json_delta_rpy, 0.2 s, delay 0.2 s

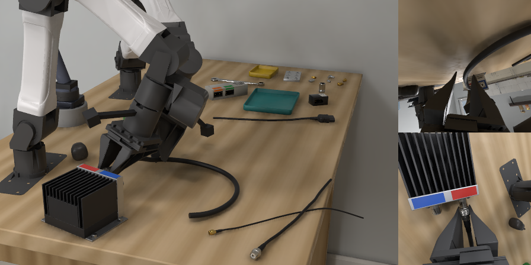R 250 -372 51, -38 -14 -91, -89 32 33, 19. L 311 -223 31, -22 -69 -69, 71 -59 37, 33. Camera 636 -1279 510, -21 91 -36, 97 23 1

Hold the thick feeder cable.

{"right": {"position": {"x": -0.9, "y": -2.2, "z": 0.0}, "rotation": {"roll": -0.1, "pitch": -0.1, "yaw": -0.4}, "grip": 0.12}}
